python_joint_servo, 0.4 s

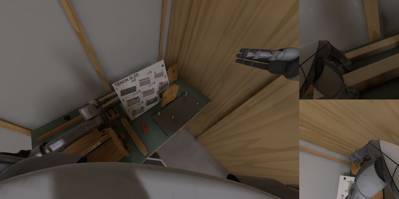R joints 9 65 32 134 -101 69 -59, 478 -276 1337, 48 86 -13, 77 -49 -41, 104, tips 9 -10 133, 25 112 135, 7 113 135, -11 113 131. L joints -5 51 -31 116 -6 -69 105, 506 420 843, 28 -13 -95, -64 -76 -8, 42, tips 14 -21 134, 25 -80 136, 6 -80 135, -11 -80 131. Torso joints 820. Base. Head 6 53. Camera 126 7 1510, 59 6 -80, 10 -99 0
right.servo_j([0.161, 1.136, 0.553, 2.339, -1.758, 1.210, -1.032])
right.gripper.move(0.104)
right.move_thumb(0.009, -0.010, 0.133)
right.move_index(0.025, 0.112, 0.135)
right.move_middle(0.007, 0.113, 0.135)
right.move_ring(-0.011, 0.113, 0.131)
left.servo_j([-0.087, 0.886, -0.542, 2.022, -0.104, -1.205, 1.838])
left.gripper.move(0.042)
left.move_thumb(0.014, -0.021, 0.134)
left.move_index(0.025, -0.080, 0.136)
left.move_middle(0.006, -0.080, 0.135)
left.move_ring(-0.011, -0.080, 0.131)
torso.move(0.820)
base.move(0.000, 0.000, 0.000)
head.move(0.102, 0.932)

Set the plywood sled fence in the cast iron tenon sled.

right.servo_j([0.158, 1.133, 0.553, 2.340, -1.760, 1.209, -1.035])
left.servo_j([0.061, 1.105, -0.830, 2.032, -0.082, -1.189, 2.140])
torso.move(0.821)
